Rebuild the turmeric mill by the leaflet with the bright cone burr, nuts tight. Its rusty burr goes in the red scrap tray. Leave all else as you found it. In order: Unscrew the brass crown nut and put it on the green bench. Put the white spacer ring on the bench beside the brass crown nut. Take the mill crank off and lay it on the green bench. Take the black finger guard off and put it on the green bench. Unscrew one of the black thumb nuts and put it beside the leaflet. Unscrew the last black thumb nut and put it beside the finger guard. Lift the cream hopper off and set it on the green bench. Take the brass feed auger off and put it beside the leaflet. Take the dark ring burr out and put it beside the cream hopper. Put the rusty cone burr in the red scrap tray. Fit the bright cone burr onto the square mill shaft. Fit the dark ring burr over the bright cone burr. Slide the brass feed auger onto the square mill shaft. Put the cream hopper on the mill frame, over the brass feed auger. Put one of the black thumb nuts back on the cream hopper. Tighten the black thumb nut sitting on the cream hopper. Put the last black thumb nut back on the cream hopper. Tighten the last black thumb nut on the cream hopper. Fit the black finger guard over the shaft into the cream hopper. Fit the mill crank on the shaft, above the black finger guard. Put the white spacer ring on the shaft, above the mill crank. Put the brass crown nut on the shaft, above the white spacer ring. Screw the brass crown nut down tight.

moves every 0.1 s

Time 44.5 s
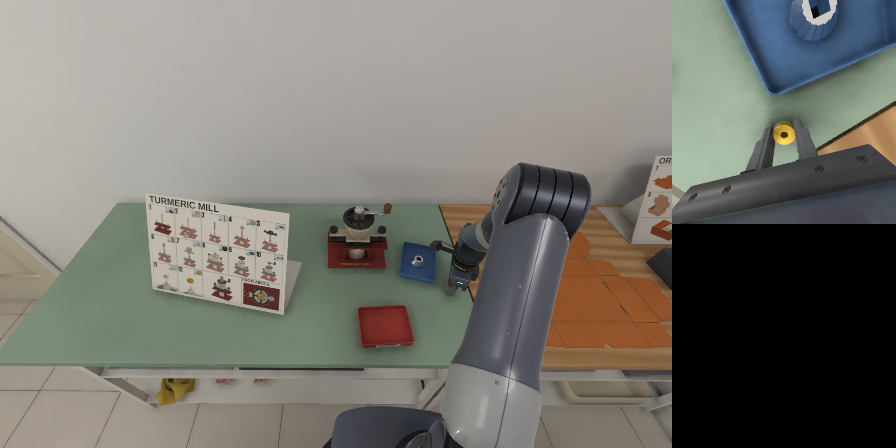C546 R588695369500600500536500593032e570568324

R500500499500500500500
hold
hold
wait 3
R499499500
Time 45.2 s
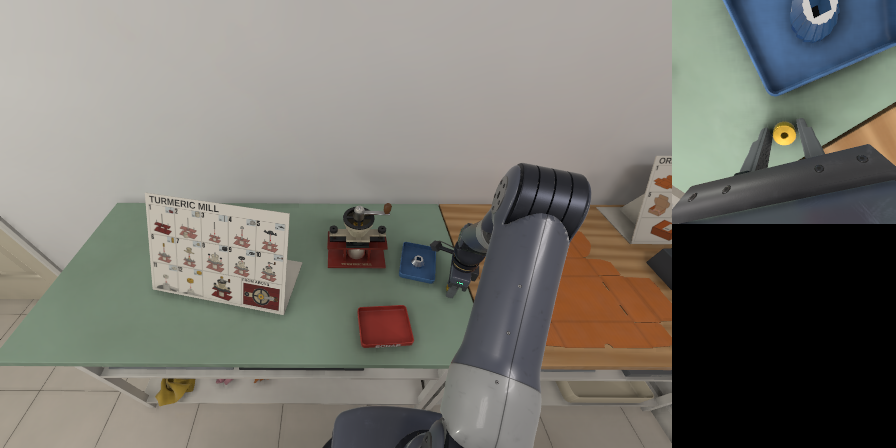C546 R588695368500600500536500593038e570568324

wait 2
R500500499
hold
R500498499
R500490499
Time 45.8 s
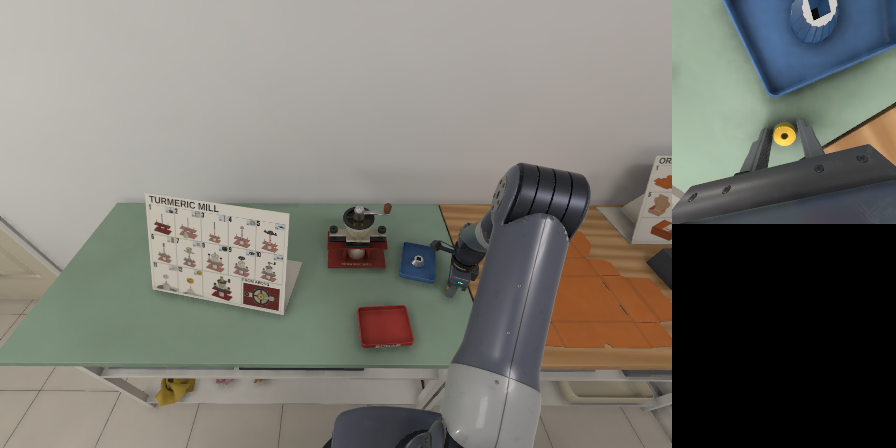C546 R587695369500600500536500593038e570568324

R499479499
R497463501500498500500
R492449503500496500500
R485444507500495500500
